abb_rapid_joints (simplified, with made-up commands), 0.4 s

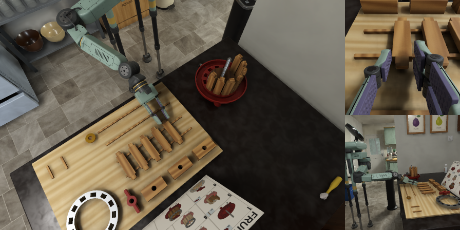R joints 89 81 -98 111 -141 27 44, 834 -222 810, 91 9 -41, 9 -100 0, 31. Torso joints 589. Base. Camera 1126 -355 1551, -34 22 -91, 53 85 0
MoveAbsJ [88.8,80.7,-98.2,111.2,-140.9,26.6,44.0], v10, fine, tool0;
g_MoveTo 31.1;
Set_torso [588.9];
Set_base [0.0,0.0,0.0];

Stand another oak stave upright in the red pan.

MoveAbsJ [88.4,79.4,-98.5,110.2,-141.9,26.4,43.7], v30, fine, tool0;
Set_base [0.1,-0.1,0.0];
